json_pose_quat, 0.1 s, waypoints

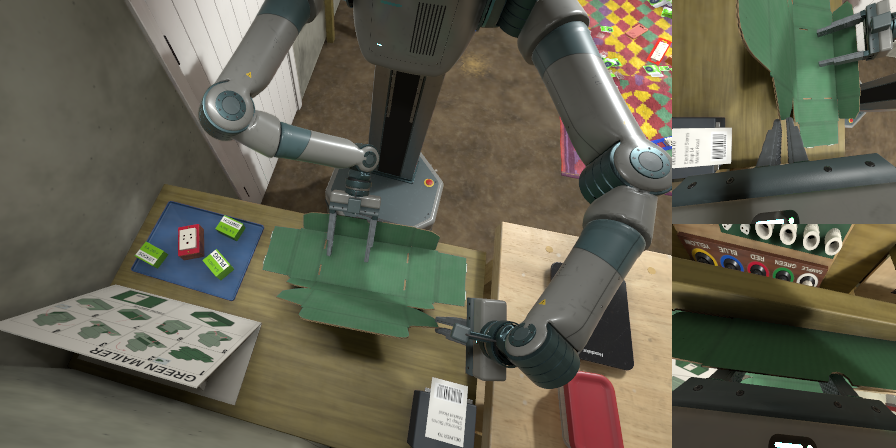R 594 2 19, 78 11 -62, -14 99 0, 91. L 728 255 146, -19 -32 -93, -94 -22 26, 10. Base. Camera 897 99 896, -39 -16 -91, -32 95 -3
{"right": {"position": [0.594, 0.002, 0.019], "rotation": [0.436, -0.064, 0.897, 0.031], "gripper": 0.091}, "left": {"position": [0.728, 0.255, 0.146], "rotation": [0.188, 0.782, -0.594, 0.024], "gripper": 0.010}, "base": [0.000, 0.000, 0.000]}

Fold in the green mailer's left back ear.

{"right": {"position": [0.593, 0.000, 0.007], "rotation": [0.417, -0.063, 0.906, 0.033]}, "left": {"position": [0.723, 0.259, 0.118], "rotation": [0.194, 0.766, -0.611, 0.051], "gripper": 0.000}}
